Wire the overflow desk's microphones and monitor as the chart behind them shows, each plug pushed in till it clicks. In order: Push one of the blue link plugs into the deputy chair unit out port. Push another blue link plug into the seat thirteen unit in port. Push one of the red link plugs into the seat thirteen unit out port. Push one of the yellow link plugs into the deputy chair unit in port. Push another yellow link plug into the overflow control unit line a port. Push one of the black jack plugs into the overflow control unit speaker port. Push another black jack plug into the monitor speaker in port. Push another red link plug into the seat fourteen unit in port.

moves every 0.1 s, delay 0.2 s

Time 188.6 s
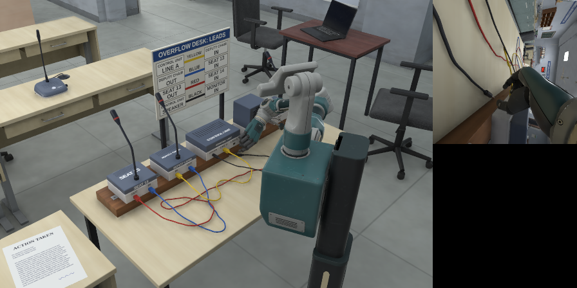C533 R528768657433574506491500400017t515524624i515570625m507543574r490540566l479540559e597690620

hold
R502510500
R504521502500499500500
R503525501
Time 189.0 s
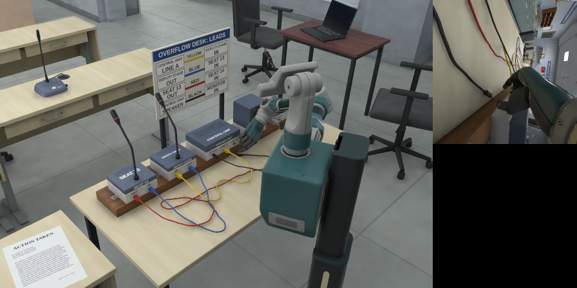C533 R528767657433574506491500400017t515524624i515570625m507543574r490540566l479540559e597690620

R501519500
R501512498501500500500
R501508498
hold
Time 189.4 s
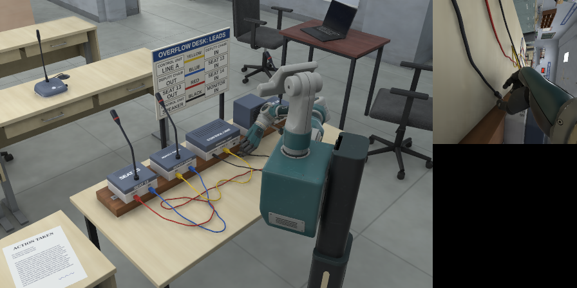C533 R528776659433574505492499400017t515524624i515570625m507543574r490540566l479540559e595700619

hold
R501499498
hold
hold
hold
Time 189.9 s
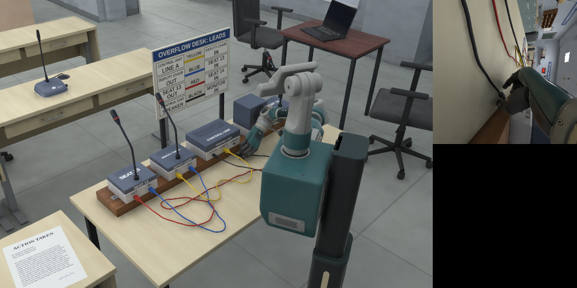C533 R528778658433574505492500400017t515524624i515570625m507543574r490540566l479540559e594702619

R501501498
R501502498
R501499498
hold
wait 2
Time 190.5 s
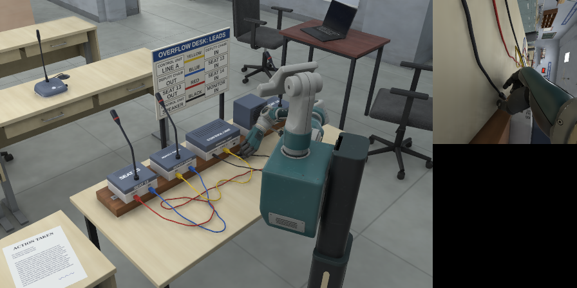C533 R529778658433574505492500400017t515524624i515570625m507543574r490540566l479540559e594702618

hold
Ri500499501
Rt500501500i500500501
Rt500505500i500495500
R500500499i500493500
Rt500505500
Rt500504500i501493500
Rt500504500i501492499
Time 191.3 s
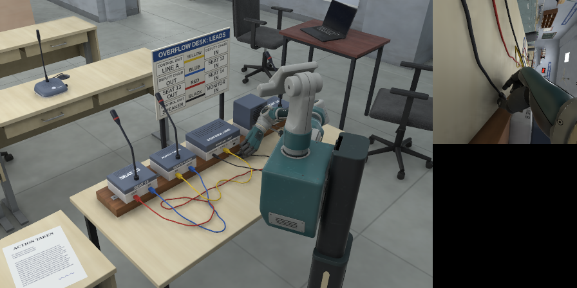C533 R529778659433574505492500400011t515528624i515566626m507543575r490540566l479540559e594702619

Rt500504500i501492499
Rt500504500i501492499
Rt500505500
Rt500505499i501493498m500500499
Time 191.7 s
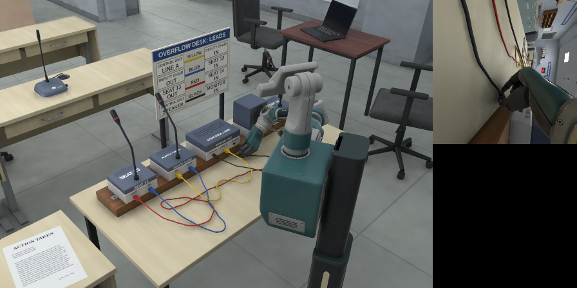C533 R528778659433574505492500400004t515533625i515560626m507543575r490540566l479540559e594702618

Rt501513495i502486494m500500497r500500497l500500498
Rt502520492i504479491
Rt503520492i504479491m500500497r500500497l500500497
Rt503520492i504478491m500500497r500500497
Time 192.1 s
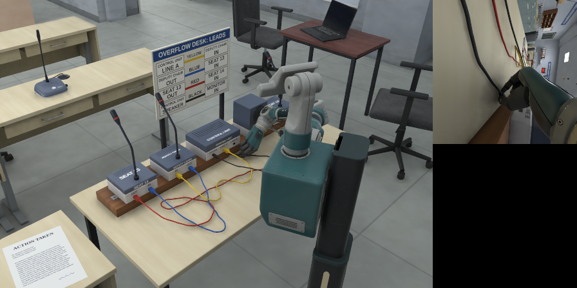C533 R528778659433574505492500400002t515534624i516558625m507543573r490540565l479540558e594702619

R501501498m500500497r500500497l501501498
Rt502519493m500500497r500500497l501501498
Rm500500497r500500497l500501498
hold
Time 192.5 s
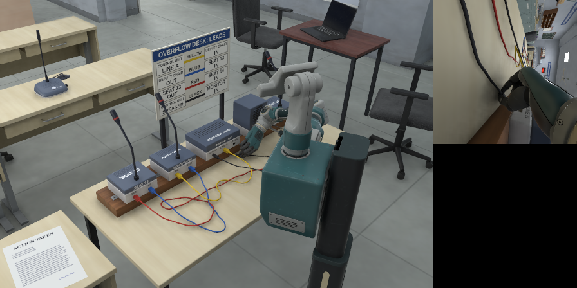C533 R528778659433574505492500400000t515535624i516558626m507543569r490540561l479540555e594702619

Rm500500497r500501497l500500498
hold
Rt503520492m500500497l500501498
R502498498
R502495497m500501498r499501499
R503490495t503519493i503480492
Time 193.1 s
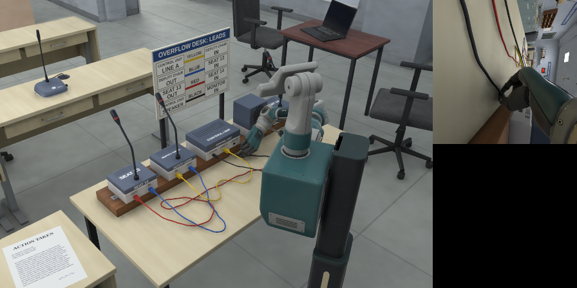C533 R528778658433574505492500400001t515535624i516557626m507543565r490541557l479541552e594702619

R504485494t502513496i502486495m500501499r499501499
R504486495t501508498i501490497r500502499
R502492496
hold
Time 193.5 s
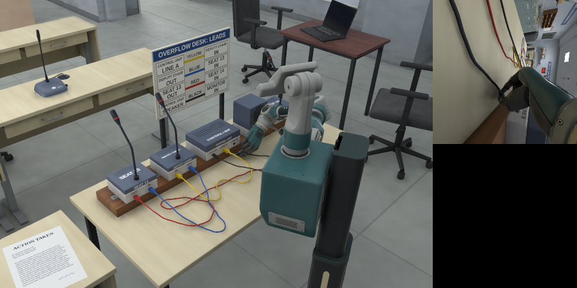C533 R529775657433574505492500400001t516535624i516558626m507545563r490542556l478542551e596697619

Rt501510497
hold
hold
R508478494
R514458489500501501500
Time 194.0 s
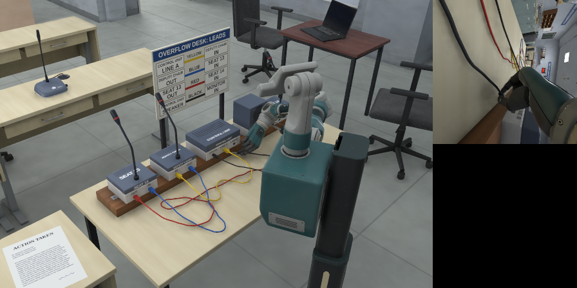C533 R530774657433574505492500400003t516534624i516557626m507545562r490543556l478542551e597694619

R520447489501504500500t501511497i502489496
R523453494500508500500t501513496i502487495
R526465505500513500500t501515495i503485494
R528479513500517501500t501513496i502488495
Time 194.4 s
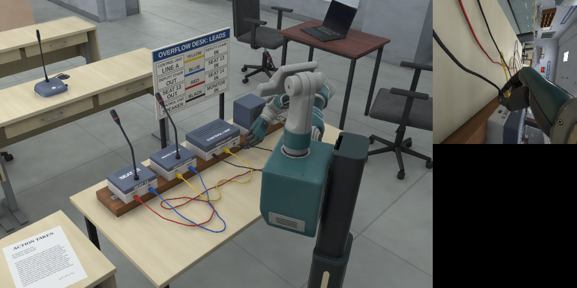C533 R535761654433574507489500401002t516534624i516557626m507545562r490543556l478542551e595671620

R528490518500519501500t501515495i503486495
R526495519500519501500t500510497i501491497
R526497518500519500500
R526498517500519500500
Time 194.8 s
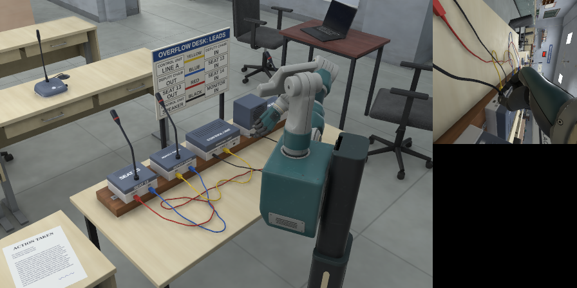C533 R545751659436574522468500405002t516534624i516557625m507545562r490543556l478542551e595657616

R527498517500519500500t501512497i502488496
R526499517500518500500t501509497i502490496
R522501516500516500500
R516503516501514500500i501490497
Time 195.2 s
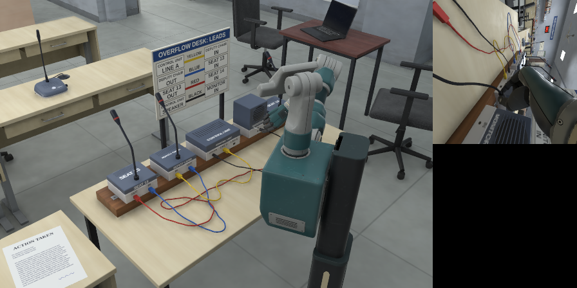C533 R556750668444574537444500417002t515534624i516558626m507545562r490543556l478542551e598655614

R505505516501510500500t501510497i501491497
R496505514
R493504508500502500500
hold
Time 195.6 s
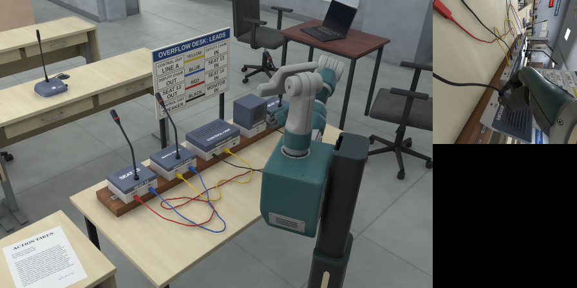C533 R563752675452574548429500430003t515534624i516558626m507545562r490543556l478542551e599656614

hold
hold
hold
R500499499
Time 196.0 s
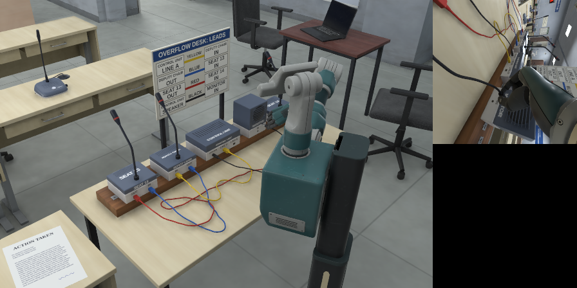C533 R561753678453574548428500431003t515534624i516557625m507545562r490543556l478542551e599658615

R500500499
R500514499500504500500
R499533498499509500500
R497537500498510500500i502490497
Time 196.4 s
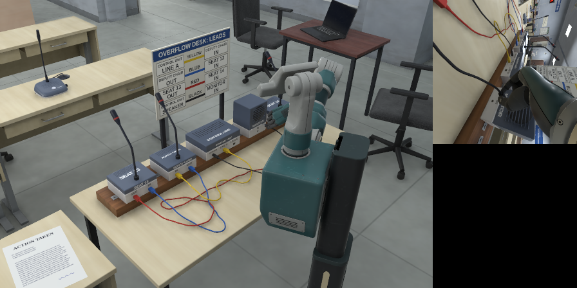C533 R562753678453574549428500431003t515534624i516557625m507545562r490543556l478542551e599658615

R494525503499507500500
R494510505500504500500t501512497i502488496
R495503503t502513496i502487495
R497499502t501510498i501490497
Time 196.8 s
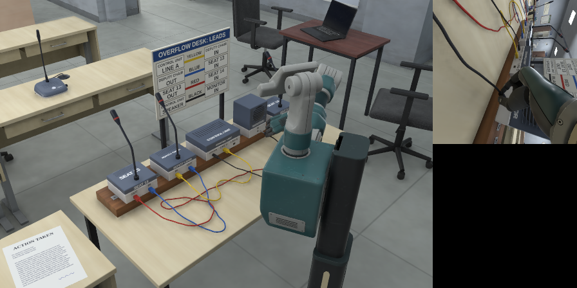C533 R561765679459575552421499439003t515534624i516557626m507545562r490543556l478542551e600666617

Rt501509497
hold
hold
hold
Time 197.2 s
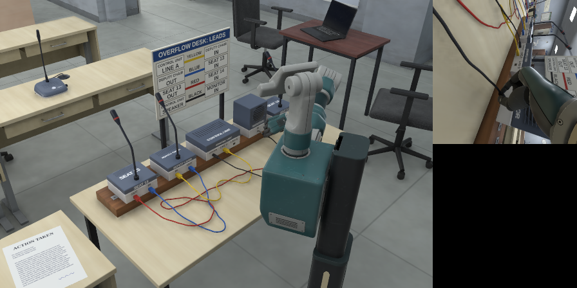C533 R559766680460575553420499440002t516534624i516558626m507545562r490543556l478542551e600667617

R501499498500496500500
R502499497500493500500
R502500498500494500500
hold
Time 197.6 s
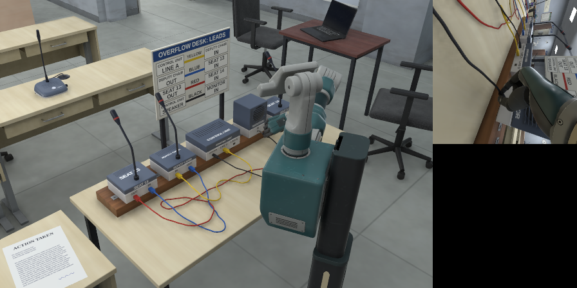C533 R559766680459575552421499439002t516534624i516558626m507545562r490543556l478542551e600668617

hold
hold
R499498498t500512496i502488495
R498498499i502487495
R497498500t500513496i502486495
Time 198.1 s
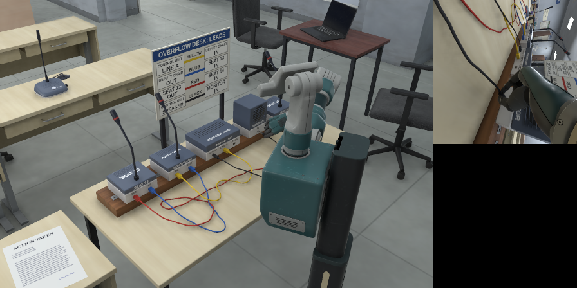C533 R559766680456575549424499435002t516534624i516558626m507545562r490543556l478542551e599669617

R497499501
R497499502
R496499503
R495499504
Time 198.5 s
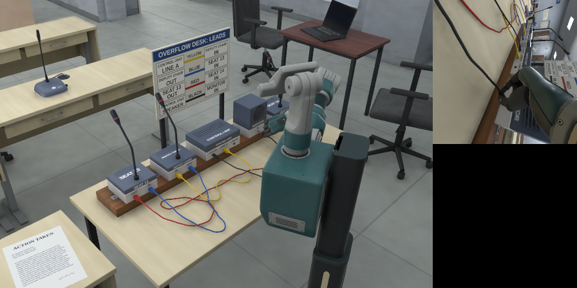C533 R558766680456575550424499435002t516534624i516557626m507545562r490543556l478542551e599669617

R494499505
R495499505
R495498504
Rt500516495i503484494
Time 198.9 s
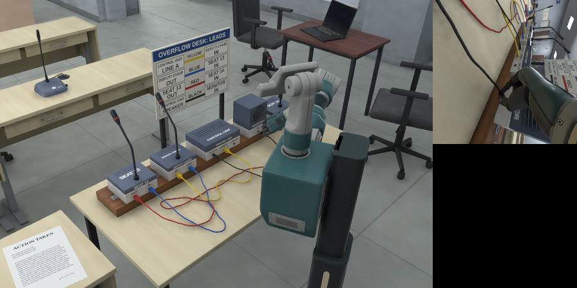C533 R557766682456575549424499435002t516534624i516557626m507545562r490543556l478542551e599671618

R497499502t500519493i503481492
R498500500t501522492i504479490
Rt501524491i505476489
Rt501527489i505474487
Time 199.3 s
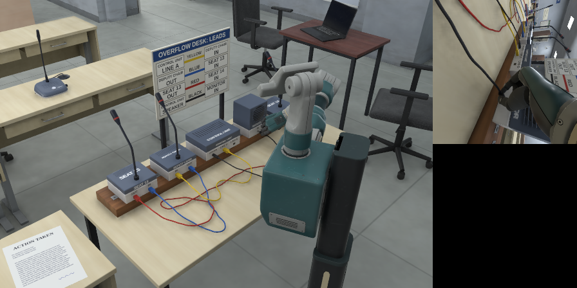C533 R556765684456575549424499435002t516534624i516557626m507545562r490543556l478542551e599672618

R499499499500500500500t501524490i504477489
Rt501510497i502490497
Rt500499500i499500500
Rt500498500i499501500
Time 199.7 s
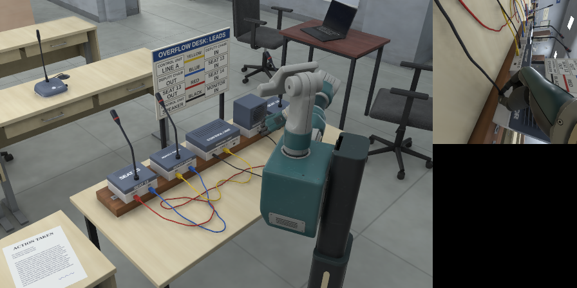C533 R555766684456575549424499435001t516535624i517557625m507545562r490543556l478542551e599672618

Rt499498500i499501499
Rt499498500i499502500
Rt499497500i499504500
Rt500497500
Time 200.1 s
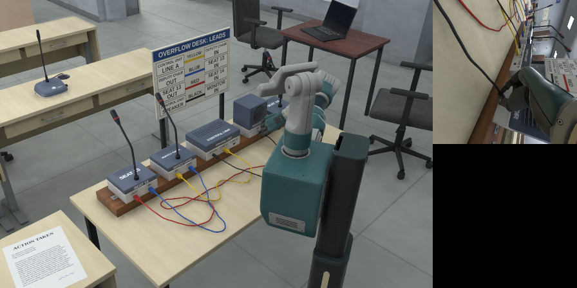C533 R555766684456575549424498435005t516532624i516558626m507545562r490543556l478542551e599672618

Rt500498500i500504500m500500502r500499502l500499501
Rt499500500m500499507r500496504l500500503
Rm500499505r500499505l500499503
Rm500498505r500499503l501498506
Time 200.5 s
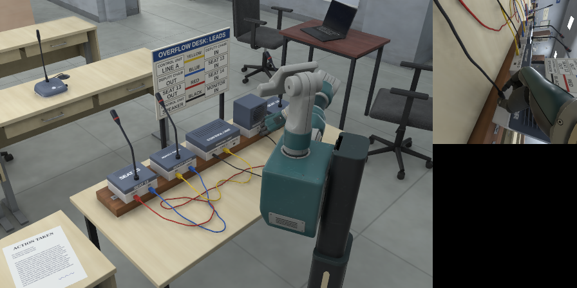C533 R555766684456575549424498435010t516529624i515562626m507545563r490543556l478542551e599673618

Rm500498504r500501505
R503499496501499500500l500500503
R507500492501497500500m499500502l500500502
R510501490501496500500m499501502r500500502
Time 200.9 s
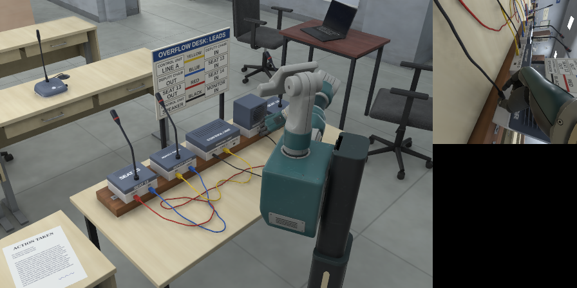C533 R555766684456575549424498435009t515529624i516564626m507542570r490541562l479539557e599673618

R510502490501496500500
R507501493r500499501
Rm500501501r500499501
Rm500501501
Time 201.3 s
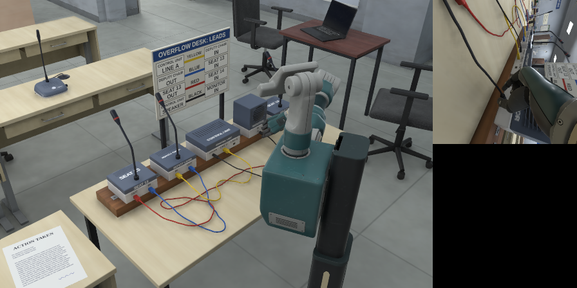C533 R558766681454574548427499431009t515529624i516564626m506542572r490541565l478539559e599672618

Rm500501501
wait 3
R500500498
hold
hold
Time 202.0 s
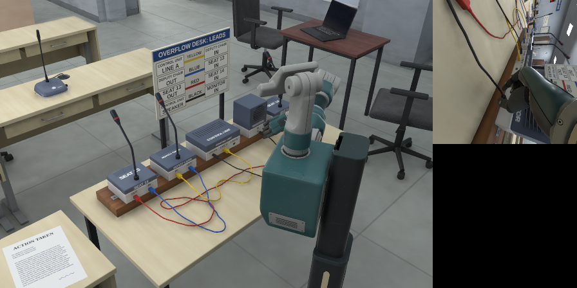C533 R559766680454574548428499431010t515529624i516564626m506543574r490540566l478539559e599671618

hold
Rt500504500i500495500
Rt500505500i500494500
Rt500505500i500494500
Rt500504500i501494500
Rt500504500i501494500
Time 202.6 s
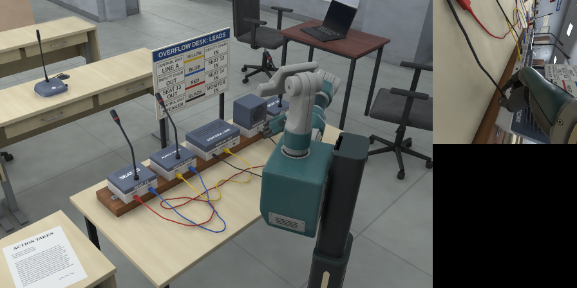C533 R559767680454574548428499431005t515532624i516561626m506543574r490540566l478539559e599671618

Rt500504500i501494500
Rt500505500i500495499
Rt500505500i501493498
R499499499i501493498
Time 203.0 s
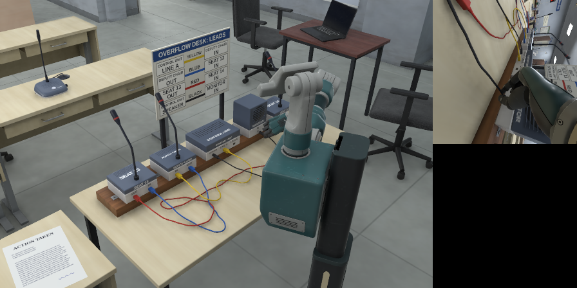C533 R559767680454574548428499431000t515536625i516555626m506543574r490540566l478539559e599671618

Rt500506498i501491498
Rt501510497i502487496m500500497r500500497l501500498
Rt501512496i502486495
Rt501511496i502489496m500500497r500500497l501500497
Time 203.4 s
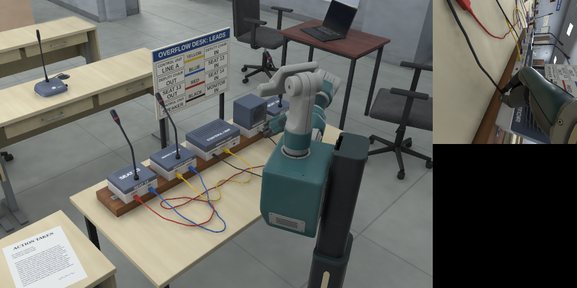C533 R559767680454575548428499431000t515538625i516554626m506544574r490540566l478539559e599671618

Rt500513496i502487496m500500497r500500497
R499499500t501514495i503485494m500500497r500500497l500500498
R497499502t501515495i503484494m500500497r500500497l500500498
R495499504i502486495m500500497r500500497l500501498
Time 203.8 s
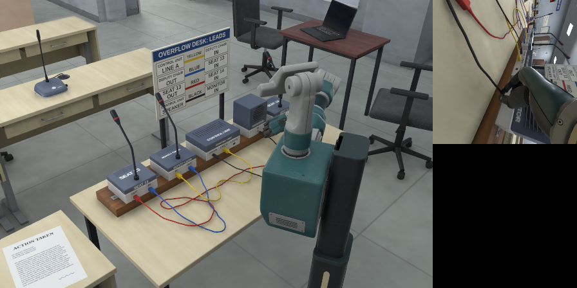C533 R559767680454574548428499431000t515538625i516553626m506544570r490540562l479539556e599671618

R494499506t499512497i500490497m500500497r500501498l500501498
R492499508501500500500t500513496i501489496m500501499
R490499510t500514496i502488496r499502500
R489498512t500515495i502486495m500500501
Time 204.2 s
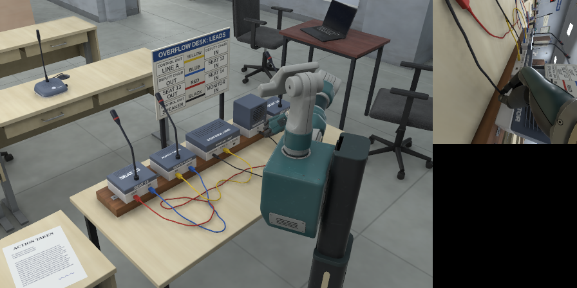C533 R559766680454575548428499431000t516537625i517551626m506544567r490540559l479540554e599672618

R488498513t500516495i502485494
R488498512t500517494i503483493m500500499r500500499
R491499508t499518494i504480492
R495499503
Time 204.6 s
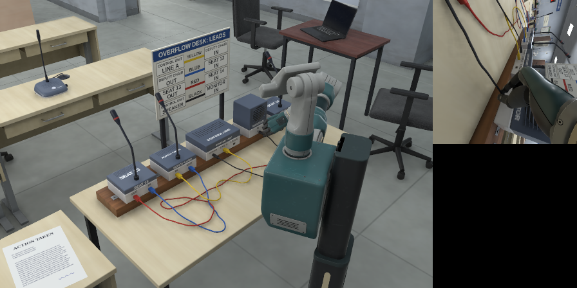C533 R557766683454575548428500431000t518538625i516554626m506544567r490542559l479540553e599675618

R497499501t498519493i504477491m500500499r500501499l500501499
R498500499t499520492i505476490m500500498r500501498
R498500499
hold
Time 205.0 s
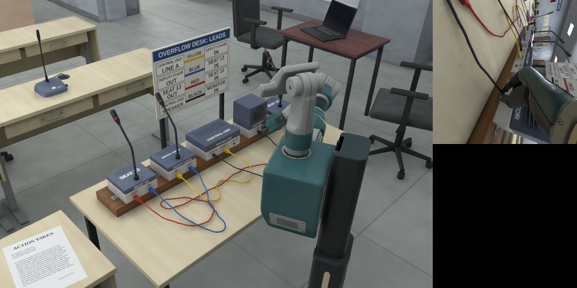C533 R556766684454575548428500431000t518539625i516555626m506544565r490542558l478541553e599675619

hold
R499499499500500500500
hold
hold
hold
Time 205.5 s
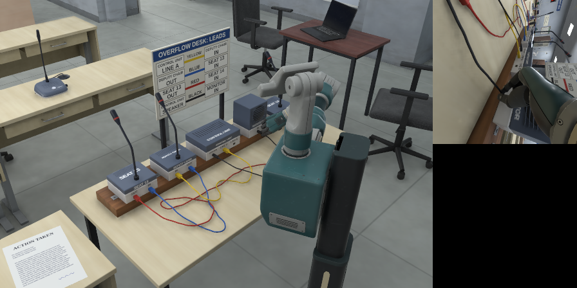C533 R556766683454575548428500431000t518539625i516554626m506544563r490543557l478541552e599674618

R500499498
hold
hold
hold
Rt499520493m500501499l500500499
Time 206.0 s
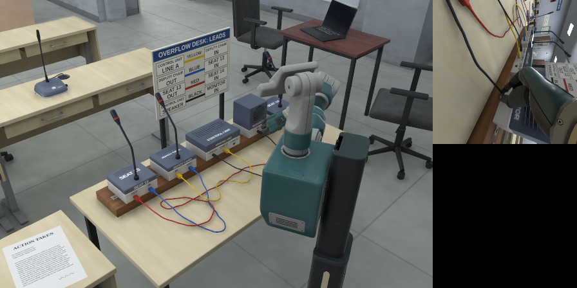C533 R556766683454575548428500431000t518539625i516554626m506544563r490543557l478541552e599674618

Rt498513495i503484494m500500501r500500501l500500501
Rt497499498i500501498m500500506r500497503l501499504
Rt497487499i499513499m500497509r500499505l501498507
Rt497485500i499516499m500498506r500498508l500499504
R500499499t498486501i499515500m500500502
Rt499494500i499506500m500500502l500500502
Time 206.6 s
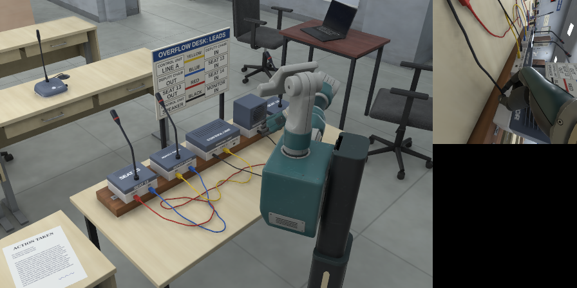C533 R556766683454575548428500431004t516533624i516560625m506543570r490541561l479540557e599674618

Rt500499500
Ri500499500m500500502
Rm500501502
Rl501499501
R499499499i500499500
hold
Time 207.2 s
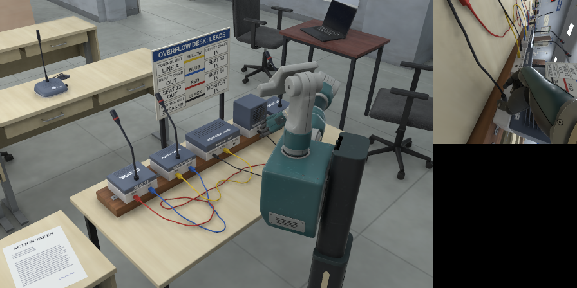C533 R556766683454575548428500431018t515524624i515570625m506543574r490540566l478540559e599674618

R500492498
R503482495500501500500
R510471487500505500500
R517467478500510500500
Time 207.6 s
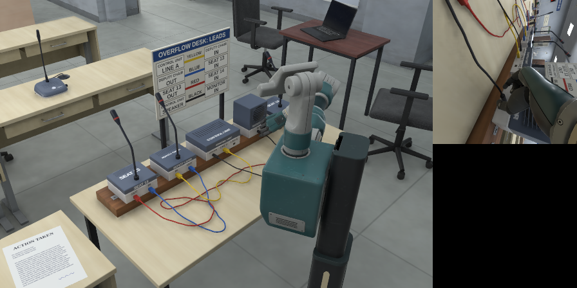C533 R556765684454575548428500431018t515524624i515570625m506543574r490540566l479539560e599674618

R520473474500515499500
R519484475500518498500
R513493480499519497500
R507495485498519496500
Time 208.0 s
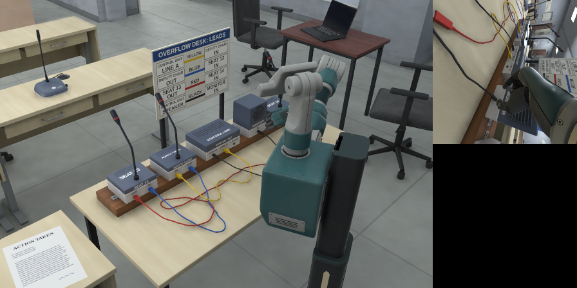C533 R563754676463575555418501443018t515524624i515570625m506543574r490540566l479539560e600655613

R502495488497519494500
R500495490497519493500
R497495492497519494500
R496495493496519494500
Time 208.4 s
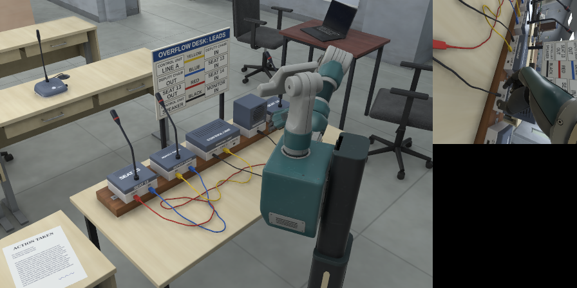C533 R566752670484579560406506467018t515524624i515570625m506543574r490540566l479539560e603644607

R496495495496519494500
R495495495496519494500
R495496495496519495500
R497496495496519496500
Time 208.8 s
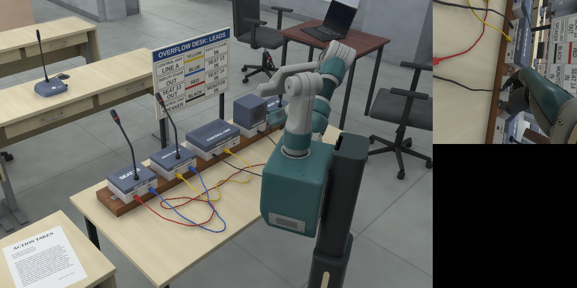C533 R566750668507582557401513492018t515524624i515570625m506543574r490540566l479539560e603638602

R499497495497516497500
R500498495498513498500
R500499495499510499500
R500499496499510499500
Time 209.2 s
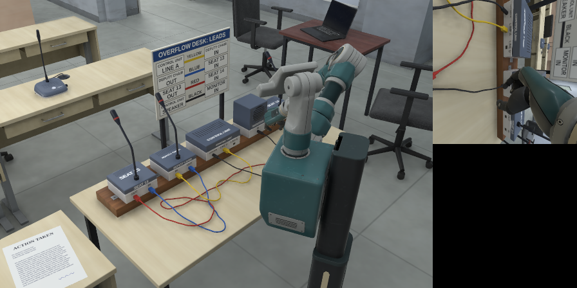C533 R565749667524584549403519515018t515524624i515570625m506543574r490540566l479539560e611641599

R499499495499513498500
R499499494499517499500
R500499493500519499500
R502499493502520500500
